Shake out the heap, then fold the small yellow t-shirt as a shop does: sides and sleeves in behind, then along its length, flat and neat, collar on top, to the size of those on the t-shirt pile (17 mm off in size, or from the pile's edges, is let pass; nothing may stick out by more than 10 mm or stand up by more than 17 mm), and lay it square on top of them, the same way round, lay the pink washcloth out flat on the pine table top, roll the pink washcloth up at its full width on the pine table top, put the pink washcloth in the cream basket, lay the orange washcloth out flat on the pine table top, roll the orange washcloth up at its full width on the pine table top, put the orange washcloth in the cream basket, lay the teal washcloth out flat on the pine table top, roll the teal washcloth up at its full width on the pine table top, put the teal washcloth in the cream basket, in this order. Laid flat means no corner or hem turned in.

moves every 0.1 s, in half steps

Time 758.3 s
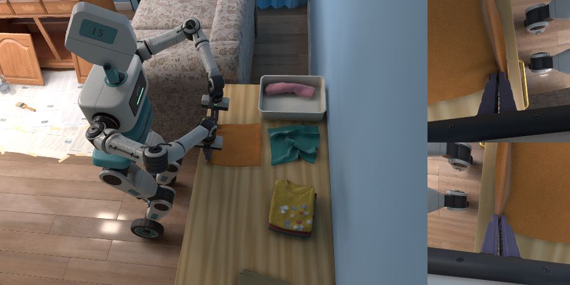C553 R451870507488598512598514487004e417776442 L457870554484598486402486514004e441776628

R499518496497500485500 L500518503498500484500
R500514497497500482500 L501514502498500484500e494486509
R499510498498500487500 L500510503498500487500e495484503
R499508498499500491500 L500508503500500490500e498494501
R502504499499500496500 L501508502501500494500e500498500
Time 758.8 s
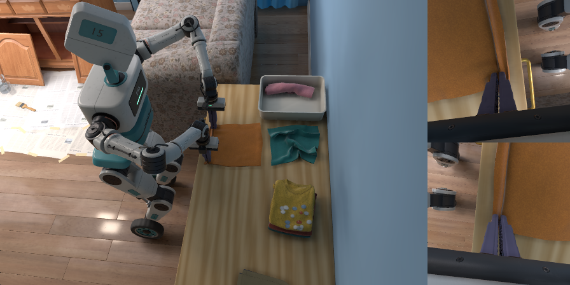C553 R450873506501599510599500487004e416774441 L457873554497599484401499514004e440773630

R500504497
hold
hold
R500504497500500500533 L501504502502500499533
hold
hold
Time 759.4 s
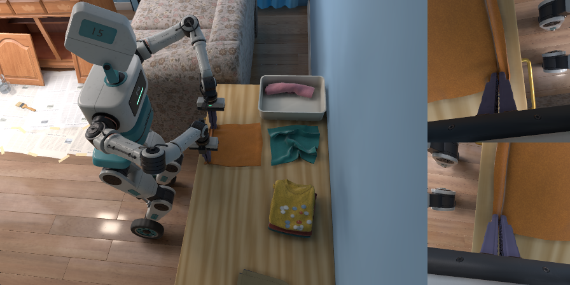C553 R450873506501599511599500487004e415774440 L457873554498599484401500514010e440773630

L501504502
hold
hold
hold
R501500502 L500502500
R497500502 L497504500
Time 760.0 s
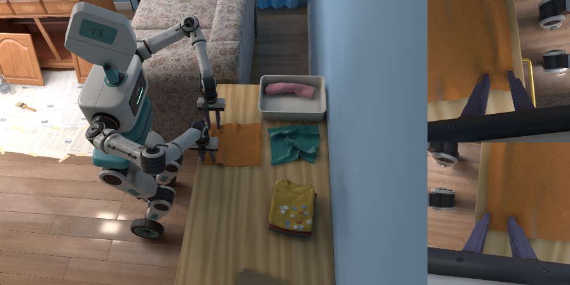C553 R450874506501599510599500487037e415774440 L457873555498599485401500514037e440773630

R490502503 L491504501
R487502502 L484502502
R486502500 L482504503
R488502501 L488504501
R494502502
